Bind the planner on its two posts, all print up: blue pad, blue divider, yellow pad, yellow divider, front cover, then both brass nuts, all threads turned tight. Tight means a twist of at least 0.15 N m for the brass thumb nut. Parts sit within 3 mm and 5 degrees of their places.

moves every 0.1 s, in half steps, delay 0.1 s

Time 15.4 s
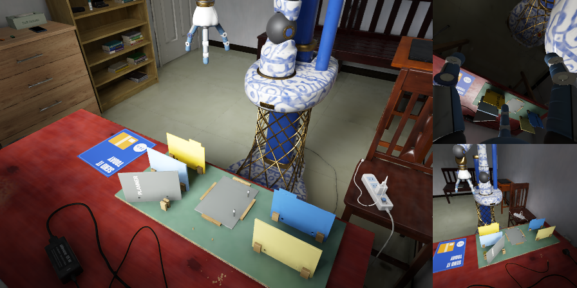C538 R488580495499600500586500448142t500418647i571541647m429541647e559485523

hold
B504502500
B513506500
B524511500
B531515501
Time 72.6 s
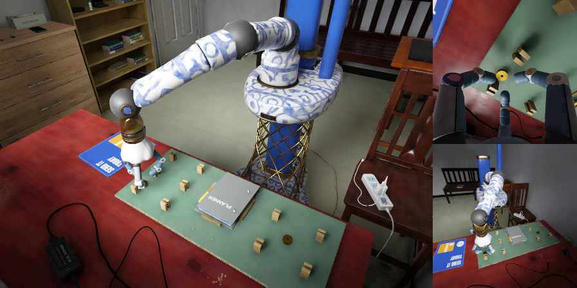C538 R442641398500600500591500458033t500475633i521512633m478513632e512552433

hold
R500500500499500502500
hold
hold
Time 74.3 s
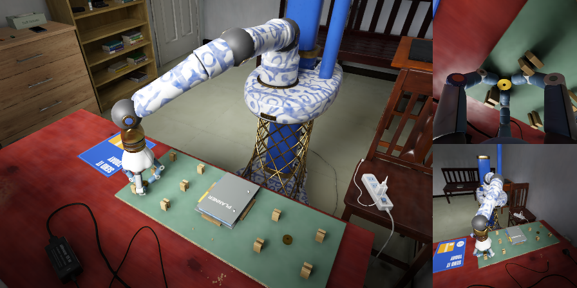C538 R442647398499600499592501461025t500480633i518510633m482511632e511556433

Rt500503500i496497500m504497500
Rt500499500i499500500m502499500
Rt500502498i496498497m504498497
Rt500505496i492496494m508496494
Rt500508495i489494492m511494492
R500494500m510495493
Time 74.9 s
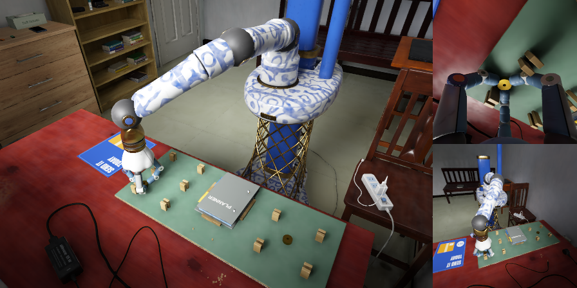C538 R442647398499600499592501461018t500482632i515508632m485508632e511556433

R501484498i490495494
R509478496500498500500
R524478491500494500500m509495494
R544478479500486500500e539476481
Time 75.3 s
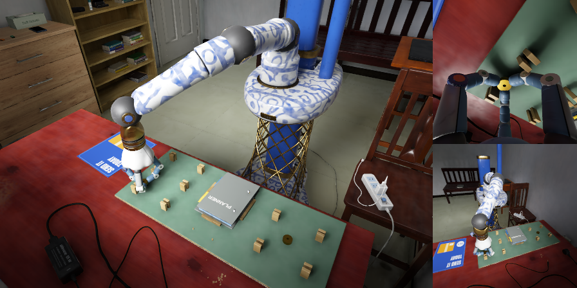C538 R442645398499600499592501461017t500482631i514508632m486508631e512554433

R566476469503478499500e557470478
R584474463501472498500e568460479
R593476459500464500500
R596480458500458500500
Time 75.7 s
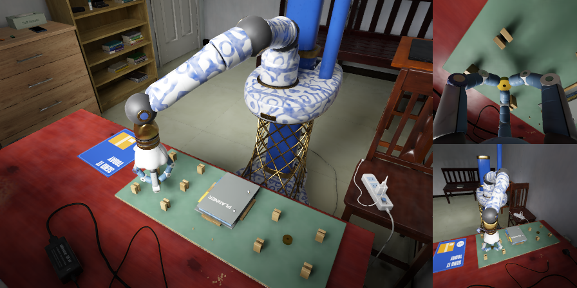C538 R455640392499600499597501475017t500482631i514508632m485508631e523547428

R599482458501454498500
R599486458501450498500e565472492
R600492456500446500500
R598494455500444500500
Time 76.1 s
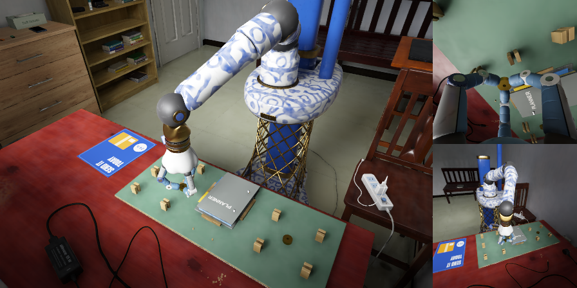C538 R476636383499600499600501508017t500482631i514508632m485508631e537539426

R598496455501446498500
R592494456501452498500
R585494461500460500500e522480506
R569494468500470500500e507480508
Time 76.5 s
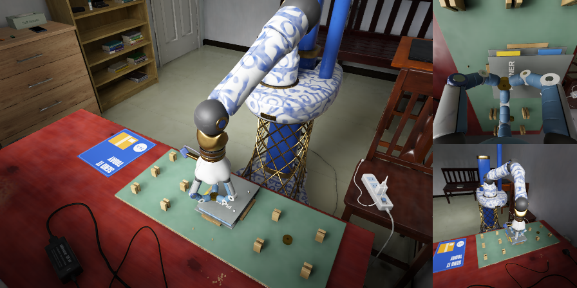C538 R497635373499600499589501546017t500482631i514508632m485508631e548535426

R548498477500482500500e499488506
R527500486501492498500e498496503
Re497500501
hold
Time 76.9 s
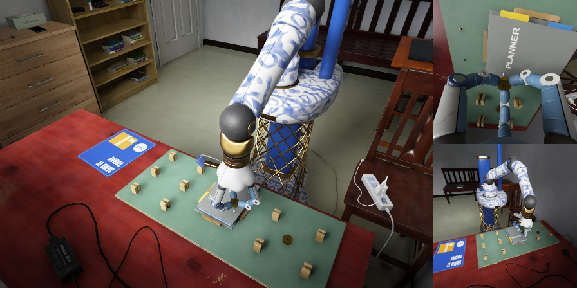C538 R508635368499600500581501559017t500482631i514508632m485508631e549532427

R500500500498500499500
hold
hold
R497512501e488502500
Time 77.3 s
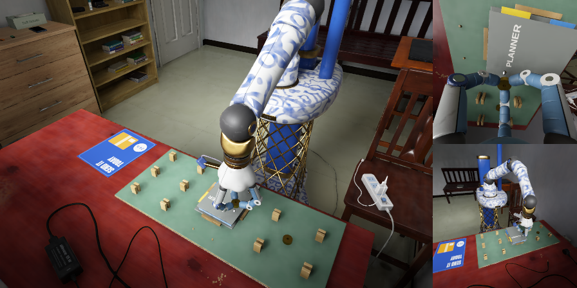C538 R509635368500600499580501560017t500482631i514508632m485508631e549532427

R496526502e480508498
R496528502e485510498
R499520502e493510496
R499514502e498508496
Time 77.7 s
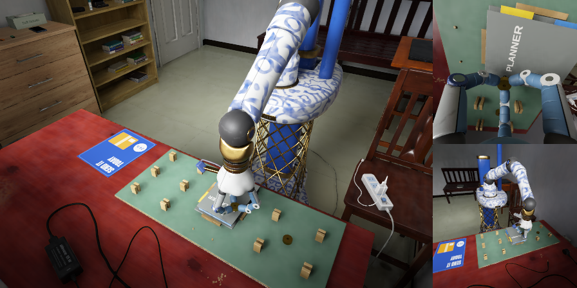C538 R508639368500600499580501559017t500482631i514508632m485508631e546533427

R500510500500504500500e499506497
R500506500500528500500
R500502500500558500500
R502500501500586500500
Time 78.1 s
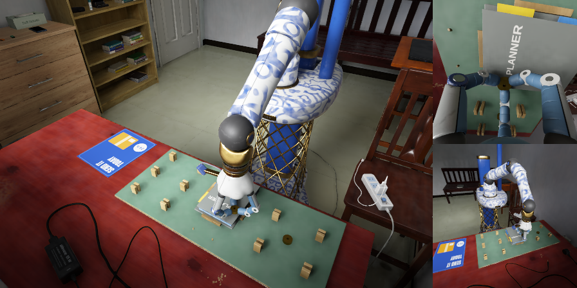C538 R508641368500600499585501552017t500482631i514508632m485508631e546535426

R502500501500604500500
R502500501500614500500e531516490
R502500501500616500500
R502500501500616500500
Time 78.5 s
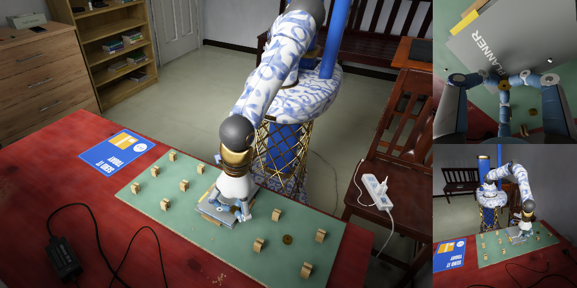C538 R508642368499600499599500483017t500482632i514508632m485508632e551537425

R500500500499616497500e524518491
R500500500498616499500
R501500498500616500500
R500500500500614500500
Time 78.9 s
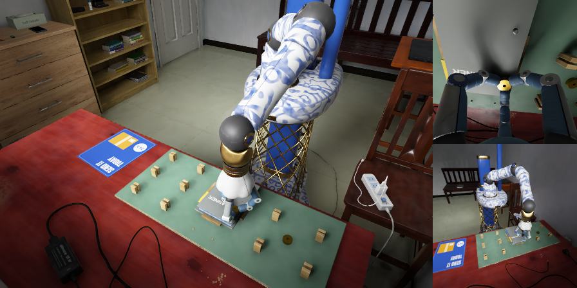C538 R508642368499600498552499414017t500483631i514508632m485508632e556540423

R500500500500614500500t500506497i491494494m510494494e522520494
R500500500500616500500
R500500500498618499500e520522493
R500500500498616499500
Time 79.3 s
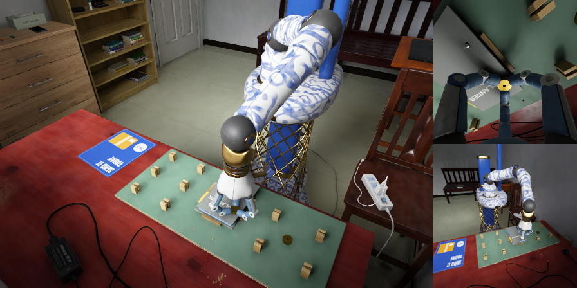C538 R508642368498600499469498405017t500483632i514508632m485508632e560544422

R500500500500614500500
R500500500500614500500e515522495
R500500500500616500500
R500500500500616500500
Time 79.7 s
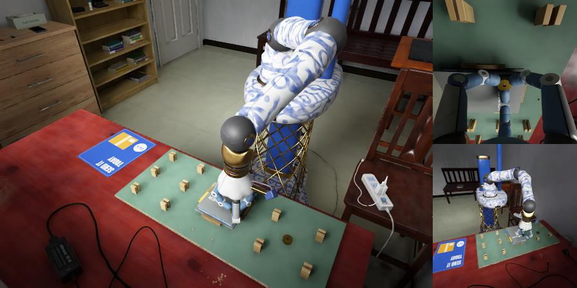C538 R508642368498600499408498460017t500482632i514508632m486508632e564549421

R499500502500616500500e511520497
R499500502500616500500
R500500500500616500500
R500500500499616502500e511518497
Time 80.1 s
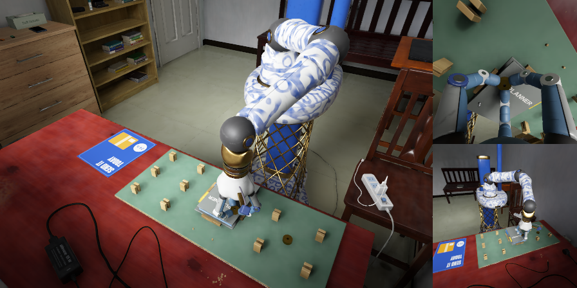C538 R508642368498600500410499543017t500482632i515507632m486508632e566553420

R500500500499616502500
R500500500500616500500
R499500502498614499500e506518497
R499500502500614500500
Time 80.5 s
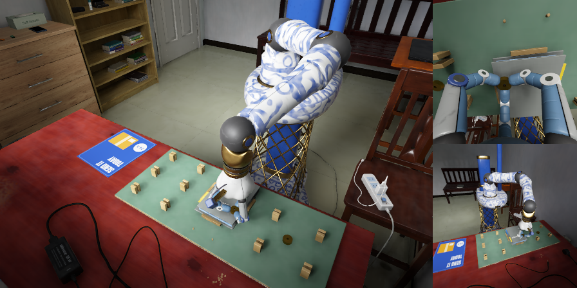C538 R508642368499600500474500597017t500482632i515507632m486508632e567555420

R501500503500614500500e508520498
R502500501500602500500m509493493
R502500501500582500500e505514499
R500500500500550500500
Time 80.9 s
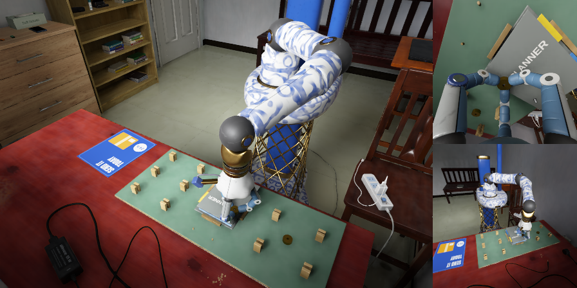C538 R508642368499600500552501585017t500482632i515507632m486508632e569559420

hold
hold
hold
R499498502t500503498i495498497m505497497
R499498502500498500500t500501500i499500500m501500500
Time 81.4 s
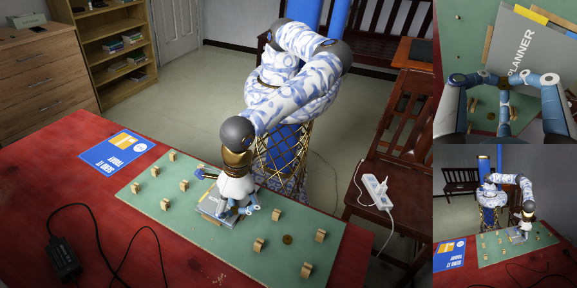C538 R508642368499600500569501572017t500482632i514507632m486508632e569560420

R500498500500486500500t500499500i501500500m499500500
R500498500500468500500t500498500i502501500m499501500
R500498500500436500500t500498499m498501499e498498499
R500498500500406500500t500497499i502501499m498501499
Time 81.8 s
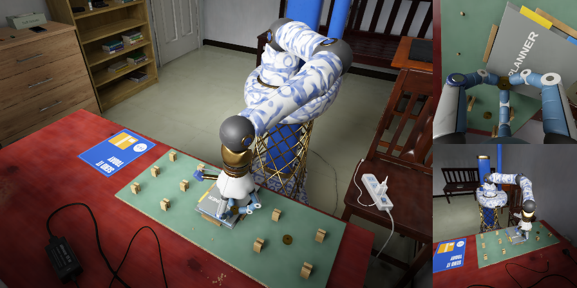C538 R508642368499600500561501579021t500480632i516508633m484508632e569559420

R500500500500394500500t500495500i505503500m495504500
R498500499500392500500t500496501m496503501e495490501
R498498499500390500500t500498501i504503501
R500498500500390500500e499492502
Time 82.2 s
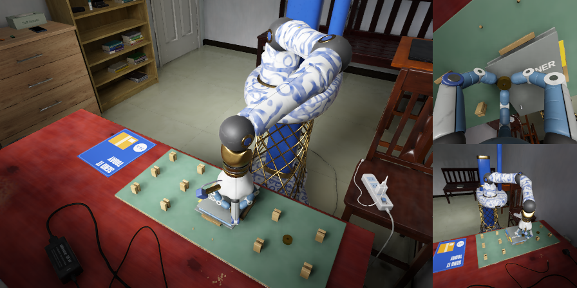C538 R508642368499600500492500600030t500476632i520510632m480511632e568558420

R500498500500388500500
R501500498500388500500i500501500
R501498498500390500500
R500498500500390500500e496488502
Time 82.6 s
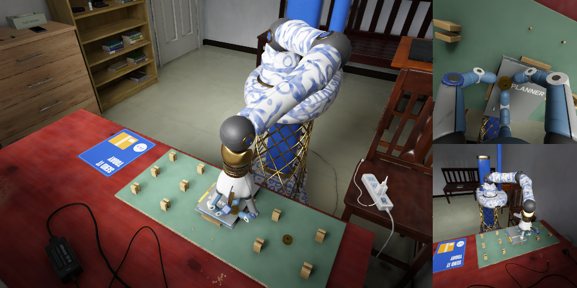C538 R508641368499600500421499562033t500475633i521512633m479512633e567555420

R500498500500390500500
R500500500500388500500
R500498500500390500500e492484502
R502498501500390500500
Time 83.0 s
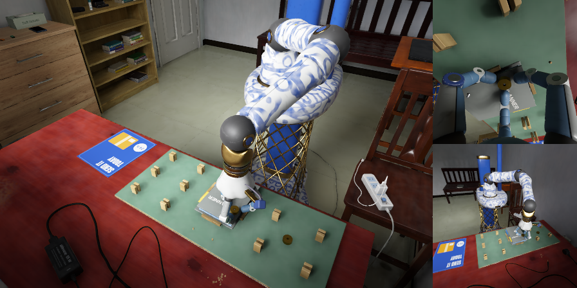C538 R508641368499600499401498485033t500475633i521512633m479512633e565551421

R502500501500390500500
R500500500500390500500e489486503
R500498500500390500500
R502498501500390500500
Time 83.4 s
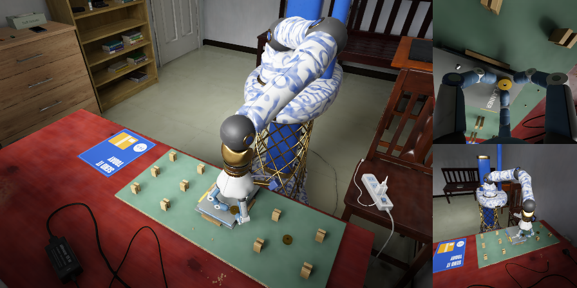C538 R508641368499600499443498418033t500475633i521512633m479512633e563548421

R501498503500390500500e485484503
R500498500500388500500
R500500500501390503500
R499498502499390502500e484482504
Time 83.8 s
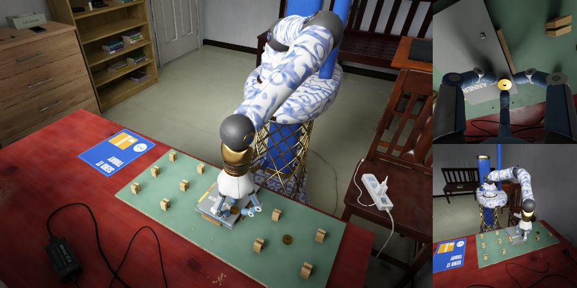C538 R509641368499600499521499402033t500475633i521512633m479512633e560544422

R501498503500388500500
R500498500502388501500
R497498501502390501500e480486507
R500500500500390500500
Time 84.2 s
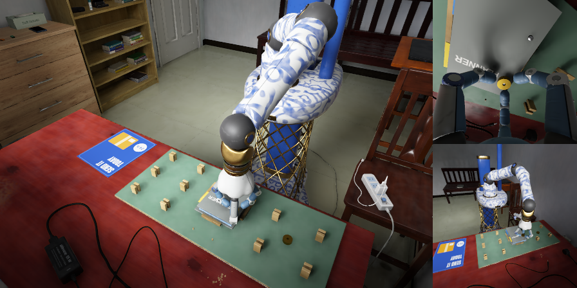C538 R508641368499600499586500449033t500475633i521512633m479512633e556540423

R500500500500390500500
R499498502500392500500e480486507
R499498502500402500500
R499500502500420500500e472484509
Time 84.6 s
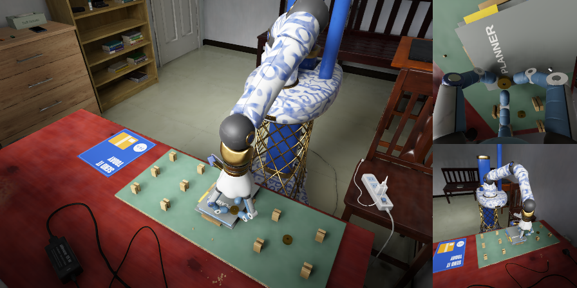C538 R508641368499600499596501527033t500475633i521512633m479512633e551537425

R500500500500454500500
hold
R500500500500498500500
hold
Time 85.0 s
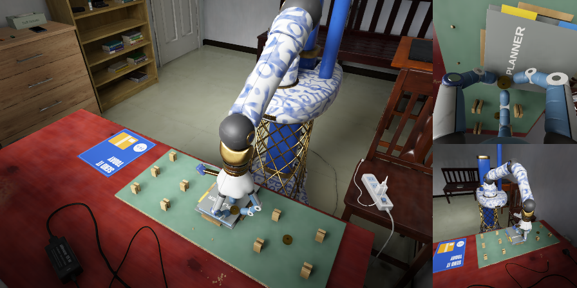C538 R508641368499600499579501561033t500475633i521512633m479512633e547535426

hold
R500502500t500503500i498498500m502499500
R500504500t500505500i496497500m504498500e491498504
R500504500t500505500i496497500m504498500e485496505
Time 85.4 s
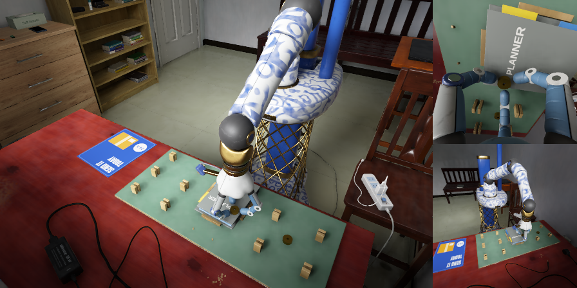C538 R508641368499600499579501561032t500476633i521512633m479512633e547535426

R500502500500504500500t500504500i495498500m504498500e491496504
R500502500500528500500t500503500i495498500m504498500
R500500500500558500500t500503500i495498500m504497500
R502500501500588500500t500499500i496497500m500499500
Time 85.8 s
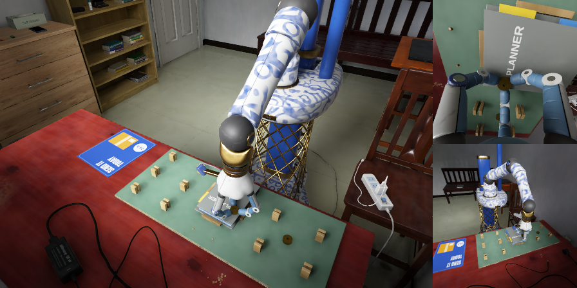C538 R508642368499600499584501554021t500481633i516509633m484510633e545535426

R502500501500606500500t500501499i497498498m503498498
R500502500500614500500t500505496i493496494m508495494e531516490
R500502500500616500500t500509495i490495492m512493492
R501500498500616500500t500508495i490494492
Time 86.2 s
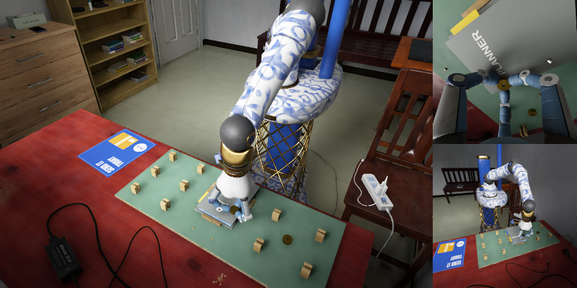C538 R508642368499600499599501484018t500482632i514508632m485509632e550537425

R500498500498616499500e526518492
R500498500498616499500
R500498500500616500500
R500500500500616500500
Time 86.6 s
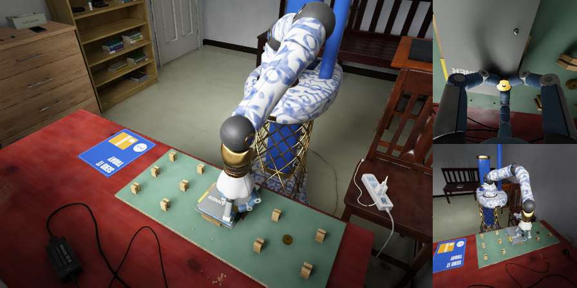C538 R508642368499600498553499415017t500482632i513508632m485509632e556540423

R500500500500616500500e523522492
R500498500500616500500
R500500500500616500500
R499500502498616499500e516518496
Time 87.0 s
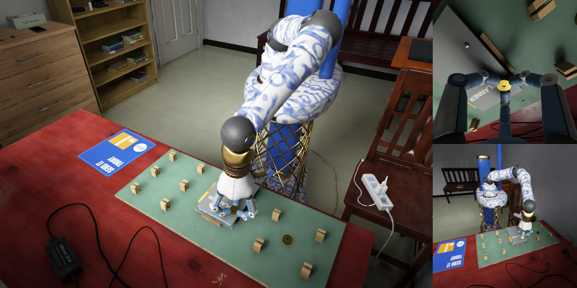C538 R508642367498600499470499405017t500482632i513508632m486509632e560544422

R499500502498616499500
R500498500500616500500
R499500502500618500500e516522496
R499500502500616500500
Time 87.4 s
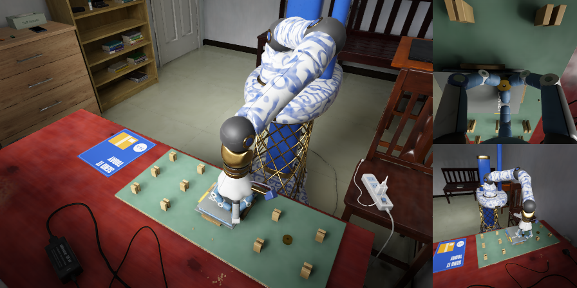C538 R508642367499600499408498460017t500482632i513508632m486509632e563548421

R500500500500614500500
R500498500498616499500e509518496
R500498500498618499500m510492493
R502498501500616500500
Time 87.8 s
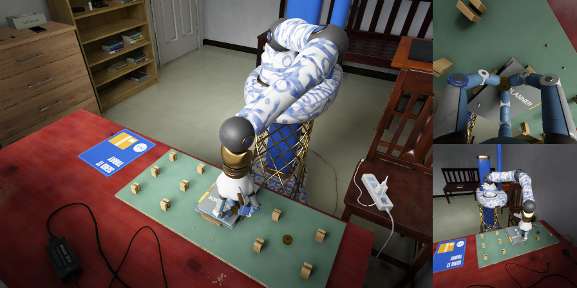C538 R508642368499600499410499543017t500482632i513508632m486509632e565552420

R502498501500616500500e511518497
R500498500500618500500
R500500500500616500500
R502500501500616500500e505510499
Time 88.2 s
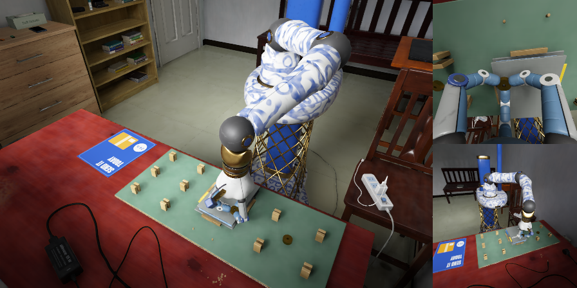C538 R508642368499600499475500597017t500483632i514508632m486509632e567556420

R502500501500614500500e510518499
R502498501500600500500e511526497
R500498500500584500500
R500500500498550499500
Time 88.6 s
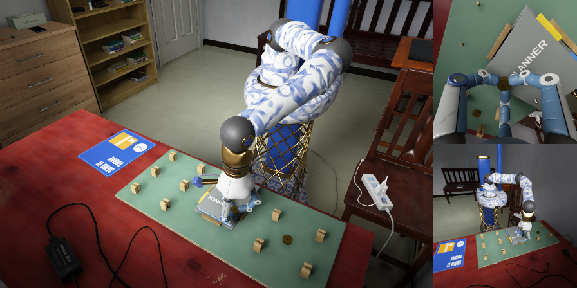C538 R508642368499600499553501585017t500482632i514508632m486509632e569559420

hold
Rt500506497i492495495m507493494
Rt500505498i494496496m506494495
R500498500t500504498i495497497m504495496
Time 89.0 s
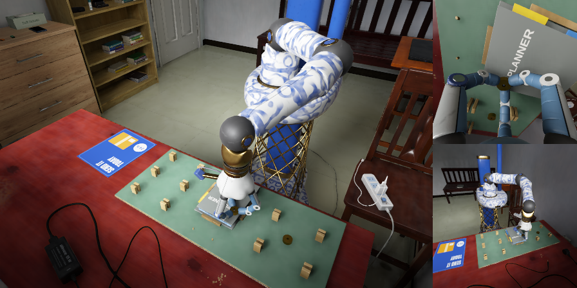C538 R508642368499600499570502571017t500482632i514508632m486508632e570560420

Rt500501499i498499499m502499499
R500496500500498500500t500500499i501500500m500501500
R499496502500486500500t500499500i501501500m500501500
R499498502500468500500t500498500i502501500m499501500
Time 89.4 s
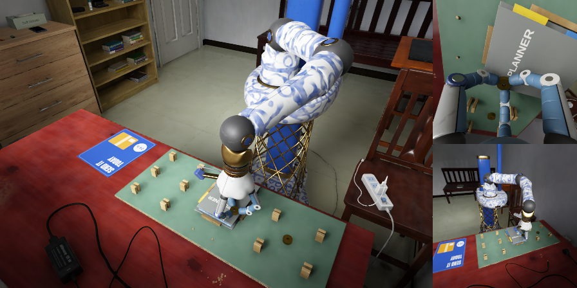C538 R508642368499600499569502573020t500481632i515508633m485509633e570560420

R500498500502436501500t500498499m498501499e496496500
R498498499502406501500t500494500i506503500m495503500
R498498499500392500500t500495500e496494500
R500500500500390500500t500498500
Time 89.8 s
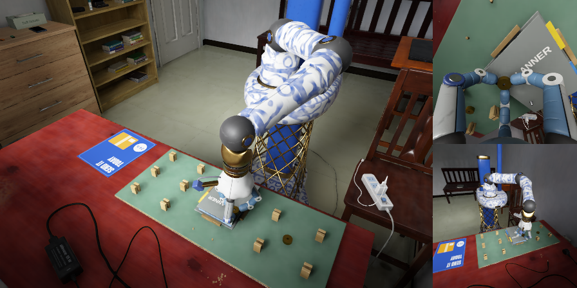C538 R508641368499600499522501597027t500476632i518510632m481511632e569558420

R502500501500390500500m498501500
R500500500500390500500i501501500e495488501
R498498499500388500500t500500501
R501500498500388500500
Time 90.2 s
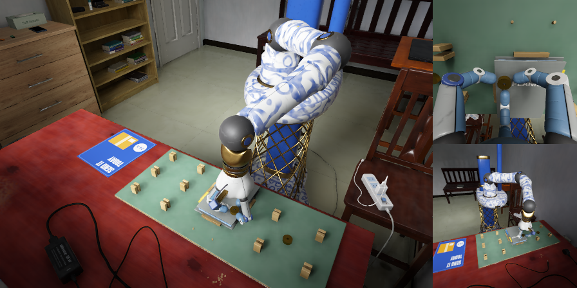C538 R508642368499600499444500583032t500476632i521512633m479512633e568556420

R500498500500390500500e496488502
R500498500499390502500
R500500500499390502500
R500500500500388500500e492488502
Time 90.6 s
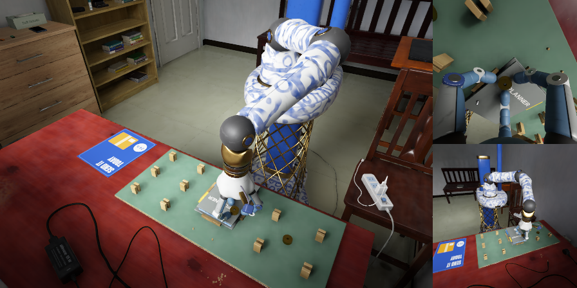C538 R508642368499600499401499516033t500475633i521512633m479512633e566553420

R500498500502390501500
R503498499502388501500
R502498501500388500500
R500500500500390500500e489484503
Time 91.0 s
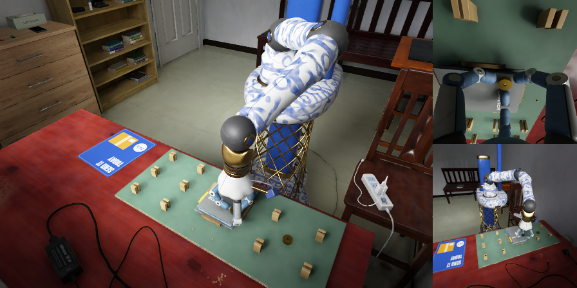C538 R508641367499600499421498438033t500475633i521512633m479512633e564550421

R500500500500390500500
R502500501500390500500e489486503
R501498503500390500500
R500498500502390501500
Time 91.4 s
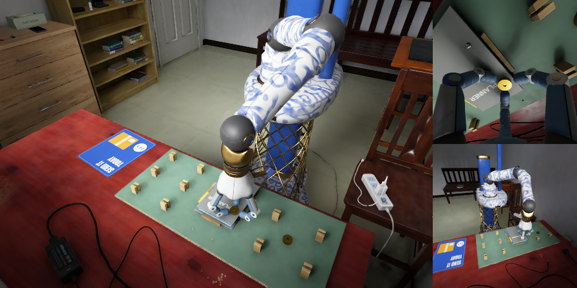C538 R508642368499600499491499400033t500475633i521512633m479512633e562546422

R500498500501388503500e484482504
R499498502500390500500
R501498503500388500500e484482507
R500498500500390500500
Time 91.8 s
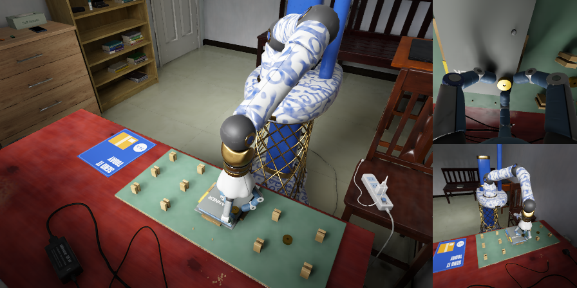C538 R508641368499600499567500425033t500475633i521512633m479512633e558542423

R500500500500390500500
R499500502500390500500e480484507
R499500502499390502500
R500498500499392502500
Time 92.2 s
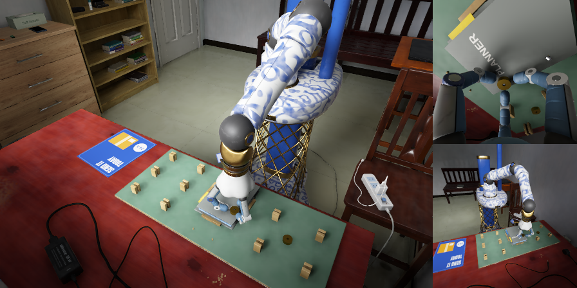C538 R508641368499600499600501498033t500475633i521512633m479512633e553538424

R498498499500402500500
R497500501502420501500
R500498500500454500500
R500498500500484500500e488494505
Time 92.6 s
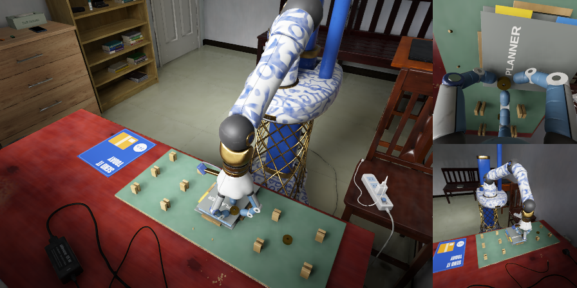C538 R508641368499600499581501559033t500475633i521512633m479512633e548535426

hold
hold
R502502501t500503500i498499500m502498500
R500504500t500505500i496498500m504497500
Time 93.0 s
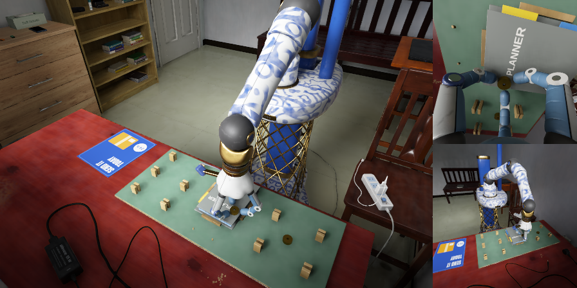C538 R508641368499600499579501561033t500476633i521512633m479512633e546535426

R500504500t500505500e490500501
R500502500500504500500t500504500i496497500m505498500e486496504
R500500500500528500500t500504500i496497500m505498500
R500500500500558500500t500498500i496497500m502499500
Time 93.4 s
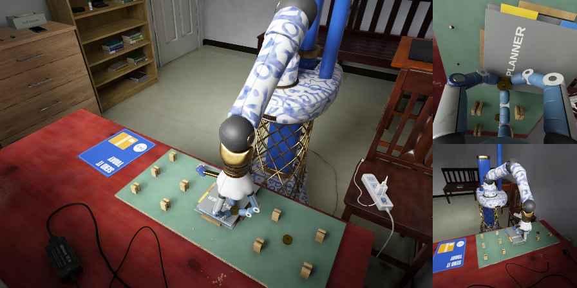C538 R508642368499600499581501558023t500481633i517510633m483510633e545534426

R502500501500588500500i496498500m499500499
R502500501500606500500t500501499i499500499m501498499e527512493
R501500498500614500500t500506497i495498496m506496496
R501500498498614499500t500509496i491496494m511493494
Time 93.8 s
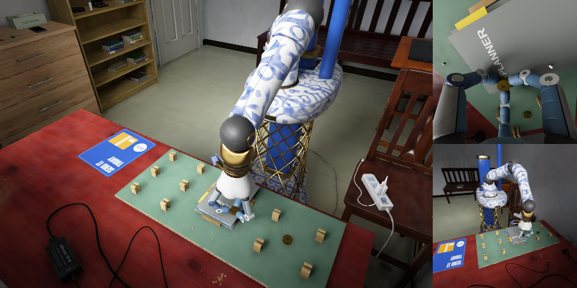C538 R508642368499600499600501496020t500480633i514508632m484510633e549536425

R500500500498616499500t500509495i489494492m512492492e528516491
R500500500500616500500i489495493
R501498498500616500500
R498498499500616500500
